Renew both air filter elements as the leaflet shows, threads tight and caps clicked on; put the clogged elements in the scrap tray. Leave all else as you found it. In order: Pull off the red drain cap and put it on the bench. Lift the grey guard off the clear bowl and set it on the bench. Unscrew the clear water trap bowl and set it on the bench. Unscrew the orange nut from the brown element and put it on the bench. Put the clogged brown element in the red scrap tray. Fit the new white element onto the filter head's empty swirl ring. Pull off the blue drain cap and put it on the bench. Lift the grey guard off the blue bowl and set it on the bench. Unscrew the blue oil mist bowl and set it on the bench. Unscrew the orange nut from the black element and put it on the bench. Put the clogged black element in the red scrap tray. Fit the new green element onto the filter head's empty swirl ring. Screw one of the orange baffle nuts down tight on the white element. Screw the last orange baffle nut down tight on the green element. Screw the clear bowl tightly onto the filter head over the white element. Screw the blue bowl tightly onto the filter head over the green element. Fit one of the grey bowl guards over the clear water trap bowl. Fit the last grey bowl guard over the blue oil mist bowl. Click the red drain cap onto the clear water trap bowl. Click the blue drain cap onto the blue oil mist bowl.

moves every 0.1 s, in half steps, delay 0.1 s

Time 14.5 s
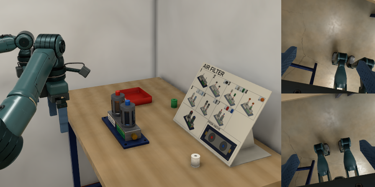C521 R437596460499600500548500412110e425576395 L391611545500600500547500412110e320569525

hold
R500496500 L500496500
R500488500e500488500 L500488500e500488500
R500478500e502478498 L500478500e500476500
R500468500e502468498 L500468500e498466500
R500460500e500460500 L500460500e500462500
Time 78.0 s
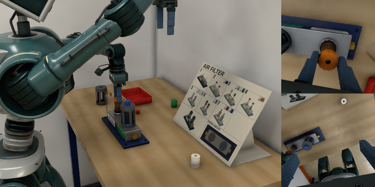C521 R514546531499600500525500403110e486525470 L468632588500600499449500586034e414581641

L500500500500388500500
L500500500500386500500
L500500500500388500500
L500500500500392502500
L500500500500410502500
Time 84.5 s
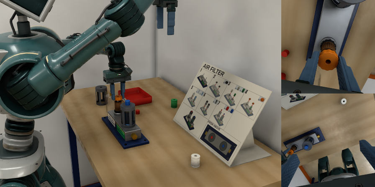C521 R514546531499600500525500403110e486525470 L468630588500600500410500457032e415581641

hold
L506494503500516500500
L517492508500536500500
L543502516500552500500e522496495
L568516527500564500500
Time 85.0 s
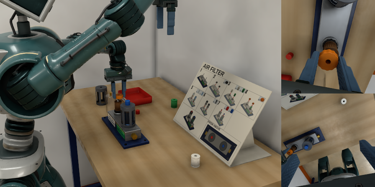C521 R514546531500600500525500403110e486525470 L471629590500600500403500474032e417581640

L583532533500568500500
L590546536500570498500
L586562535500570498500
L577574530500570498500
L560584524500570498500
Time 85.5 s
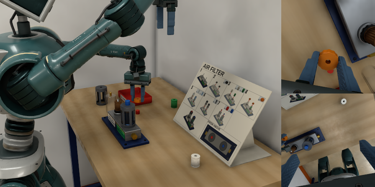C521 R514546531500600500525500403110e486525470 L495643599499600498410500544032e430586635

L543590518502572498500
L525578509501570496500
L510560503499568496500
L502540502500558498500
L500524500500542500500
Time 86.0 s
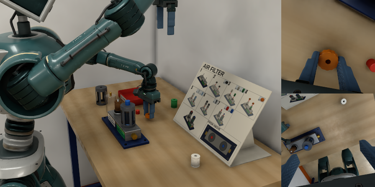C521 R514546531500600500525500403110e486525470 L502662602500600499454501589032e434592630

L500510498500522500500
L500506500500508500500
hold
hold
L500500500500500500500
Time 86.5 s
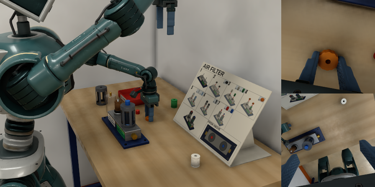C521 R514546530500600500525500403110e486525470 L502662602500600499464501593032e434592630

hold
hold
hold
L500500500500500500516
hold
hold
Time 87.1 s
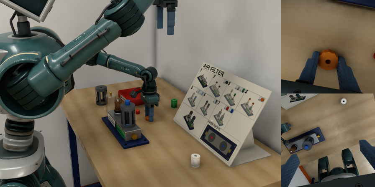C521 R514546531499600500525500403110e486525470 L502662602500600499464501593040e434592630

hold
hold
L500490500500506500500
L498476500500516500500
L485450496500530500500
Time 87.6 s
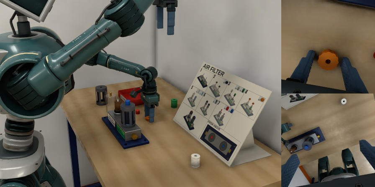C521 R514546531499600500525500403110e486525470 L502660602500600499470501595048e434591631

L468426488500540500497
L447414479500542500500
L429416471498542500500
L417422467498544502500
L410428464500544502500
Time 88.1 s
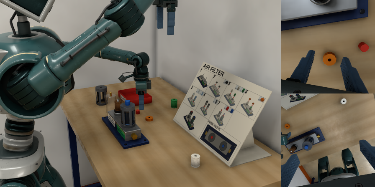C521 R514546531499600500525500403110e486525470 L489640596501600499505501600045e424582638

L414442465500544502500
L421460470500544502500
L442484478498544502500
L466510485498544502500
L485534492500544500500
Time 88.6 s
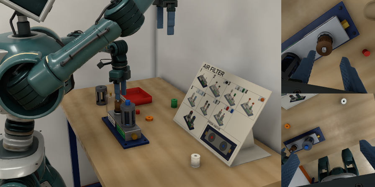C521 R514546531499600500525500403110e486525470 L468630589500600500549500587045e415579641

L495550497500542500500
L498544500498536500500
L500530500498528500460
L502514500500516500460
L500504498500506500460
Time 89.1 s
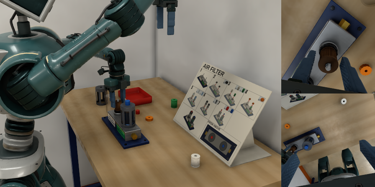C521 R514546531500600500525500403110e486525470 L468639588500600499573501568035e414582641

L500500500500500500465
hold
hold
hold
hold
L500484500500488500500
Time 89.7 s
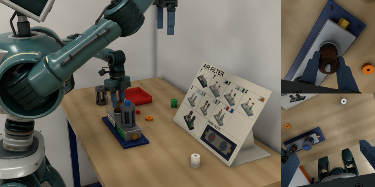C521 R514546531499600500525500403110e486525470 L468639588500600499572501569029e414582641

L498468500500474500500e500484502
L500450500502462500500e503478504
L500438502500454502500
L499430510500450502500
L502432526500450500500
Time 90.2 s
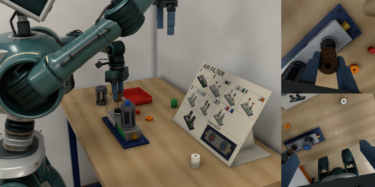C521 R514546530499600500525500403110e486525470 L468625589500600499543501590029e415576642

L508452559502450500500
L513474591500448502500
L515496609500448500500
L516514615500448500500
L516526615502450500500
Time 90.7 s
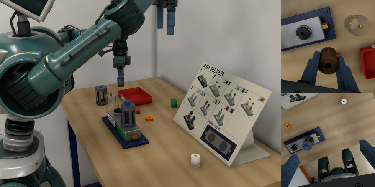C521 R514546531500600500525500403110e486525470 L471620613499600499495501600029e403573644

L515534613502450500500
L514540613502450500500
L513542611502450500500
L515544609502448500500
L515548607502448500500
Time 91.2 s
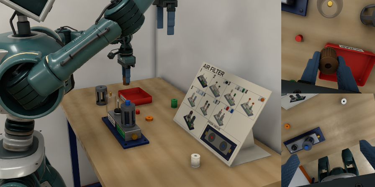C521 R514546531500600500525500403110e486525470 L475630644499600499448500586029e401575644

L516550605502450500500e524508497
L514552601502450500500
L513544581502450498500
L510536557502452500500
L507526535502460500500
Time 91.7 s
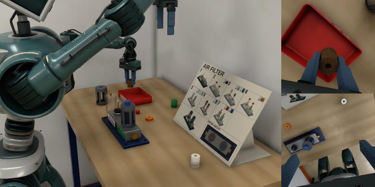C521 R514546531500600500525500403110e486525470 L478642668499600498414500552029e409578643

L505518520502470500500
L503508508502484500500
hold
L500500500500500500500
hold
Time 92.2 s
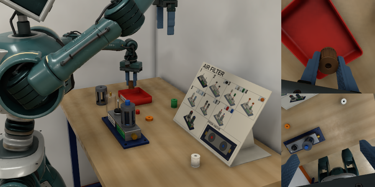C521 R514546531499600500525500403110e486525470 L479645671500600499408500539029e410579642

L500504500
L498518498
L494534497
L494550497
L496556499
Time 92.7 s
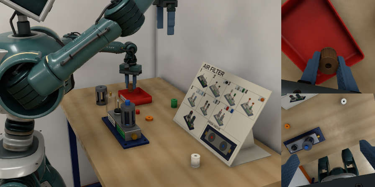C521 R514546531500600500525500403110e486525470 L478652670500600499408500539029e410581642

L496546499
L498528498
L500512500
L500508500
hold
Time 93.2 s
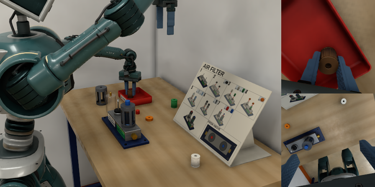C521 R514546530500600500525500403110e486525470 L477658670500600500408500539029e411583641

hold
L500502502500500500500
hold
hold
L500502500
L500500500
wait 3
L500500500500500500516
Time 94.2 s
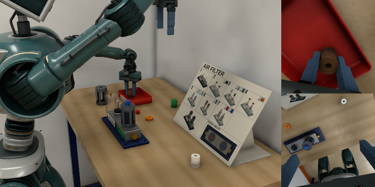C521 R514546531499600500525500403110e486525470 L477658670500600500408500539029e411583641

hold
hold
hold
hold
L500492500500504500500
L500480500500510500500
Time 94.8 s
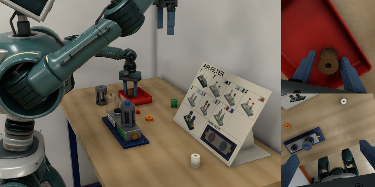C521 R514546531499600500525500403110e486525470 L477657670500600500408500540045e411583642

L501462496504518497500
L507446489506524497517
L515444464506526497500
L530456427506528497500
L539468402505528495500
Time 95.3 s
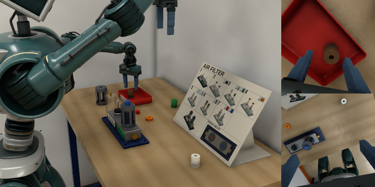C521 R514546531499600500525500403110e486525470 L481645662503600504419500559062e407579643

L545476389503528495500
L545482385503526495500
L547488385505526495500
L547492385503528495500
L547494385503528495500
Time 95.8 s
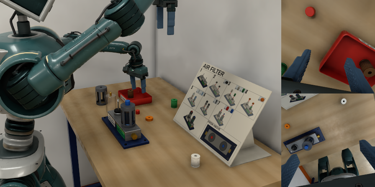C521 R514546531499600500525500403110e486525470 L493640630509599507438500578062e415581641

L546494383503528494500e556506482
L546496383503528494500
L546498383503528494500
L546500383501528494500
L547500385501526494500
